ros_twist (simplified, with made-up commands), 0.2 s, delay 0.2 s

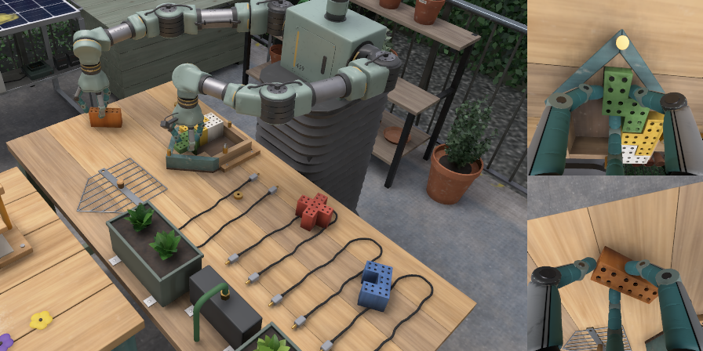R 628 -455 60, 0 0 -100, -76 65 0, 43, tips 0 -37 146, 21 12 147, -25 13 147. L 499 -128 67, -1 -3 -100, 59 -81 2, 39, tips 0 28 147, 22 -13 146, -25 -15 147. Base. Camera 1223 887 1053, -55 -51 -67, -73 68 8

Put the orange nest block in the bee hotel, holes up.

right_twist: {linear: {x: 0.000, y: 0.000, z: 0.000}, angular: {x: 0.00, y: 0.00, z: 0.00}}
right_gripper: {position: 0.025}
right_thumb: {thumb_x: 0.000, thumb_y: 0.000, thumb_z: 0.000}
right_index: {index_x: 0.000, index_y: 0.000, index_z: 0.000}
right_middle: {middle_x: 0.000, middle_y: 0.000, middle_z: 0.000}
left_twist: {linear: {x: 0.000, y: 0.000, z: 0.000}, angular: {x: 0.00, y: 0.00, z: 0.00}}
left_gripper: {position: 0.055}
left_thumb: {thumb_x: 0.000, thumb_y: 0.038, thumb_z: 0.000}
left_index: {index_x: 0.031, index_y: -0.019, index_z: 0.000}
left_middle: {middle_x: -0.022, middle_y: -0.013, middle_z: 0.000}
cmd_vel: {linear: {x: 0.000, y: 0.000}, angular: {z: 0.00}}
